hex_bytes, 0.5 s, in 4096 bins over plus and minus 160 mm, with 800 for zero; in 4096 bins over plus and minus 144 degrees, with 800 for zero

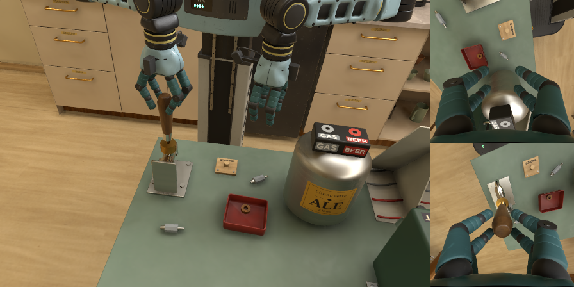R -94 394 591, 0 100 0, 91 0 -42, 29, tips 19 -23 131, 19 22 131, -19 22 131, -19 -22 131. L 132 408 590, 0 100 0, 41 0 91, 41, tips 19 29 131, 19 -29 131, -19 -29 131, -19 29 131. Camera 1464, 3 65 76, 100 -4 0

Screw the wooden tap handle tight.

8057FF8027FB7FC74FBD07FE8168018007E47FB8007E97FA8008187FE800801800800800800A06800800800800800800800800800800800800
